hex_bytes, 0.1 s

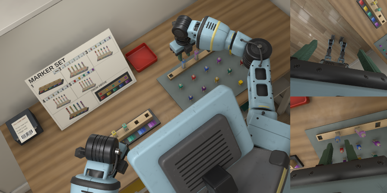R -1 1358 903, 0 100 0, 83 0 56, 32. L -221 1058 301, 0 100 0, 44 0 90, 110. Base. Camera 1481, -11 88 46, 99 13 0

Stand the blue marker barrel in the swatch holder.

8067FB854800800800B4A800800800800800800000800800800
